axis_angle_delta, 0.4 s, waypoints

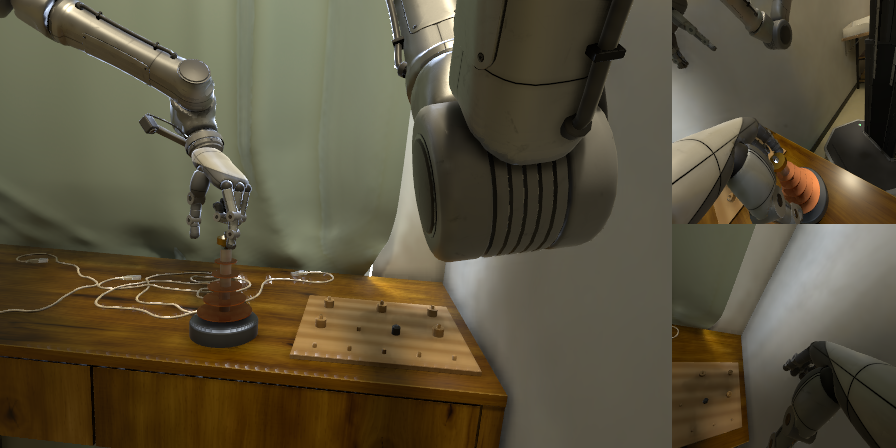R 563 13 369, 0 0 -100, 100 0 0, 104, tips 9 -10 133, 25 112 135, 7 113 135, -11 113 131. L 377 355 167, -17 -3 -99, -20 98 0, 49, tips 11 -7 134, 16 -98 135, 7 -47 80, -11 -43 71. Camera 26 -244 323, 72 67 -18, 68 -73 7

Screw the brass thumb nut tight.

right position: -0.1 0.0 0.1; rotation: 0.40 -0.92 -0.01 0.1
left position: -0.8 3.2 0.0; rotation: -0.03 0.04 1.00 3.7; gripper: 4.7; thumb: 0.0 0.0 0.0; index: 0.1 0.4 0.0; middle: 0.0 0.0 0.0; ring: 0.0 0.0 0.0
